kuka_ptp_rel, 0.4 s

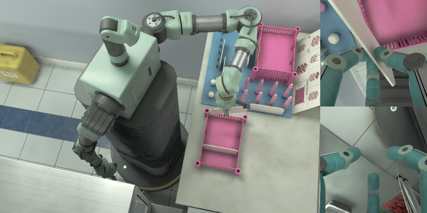R joints -26 11 -8 38 -141 18 118, -71 -290 479, -3 7 -100, 89 46 0, 40, tips 0 -28 147, 24 14 147, -24 14 147. L joints 90 35 -98 124 -129 103 -4, 405 137 1052, 4 4 -100, 49 -87 -1, 0, tips 0 10 147, 6 -5 146, -5 -4 147. Torso joints 502. Base. Camera 525 -447 2428, -25 31 -92, 88 47 -8

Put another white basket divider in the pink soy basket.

R: GRIP(40.1)
L: PTP_REL {A1 -3.86, A2 -6.75, A3 -3.21, A4 -5.48, A5 -3.42, A6 -4.47, A7 -4.57}
L: GRIP(0.0)
